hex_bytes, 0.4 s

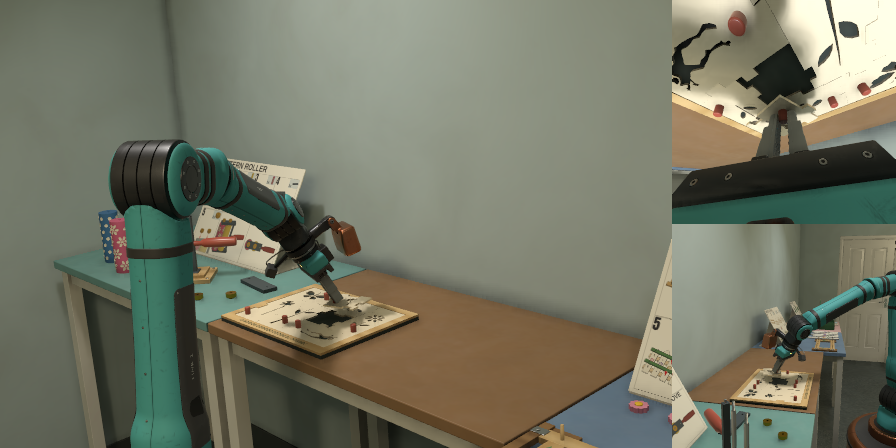R -48 620 1835, 46 87 17, -35 1 94, 11. Camera 1466, -2 24 97, 100 7 0

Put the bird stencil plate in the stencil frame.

9C486081391E7F6A10FF0
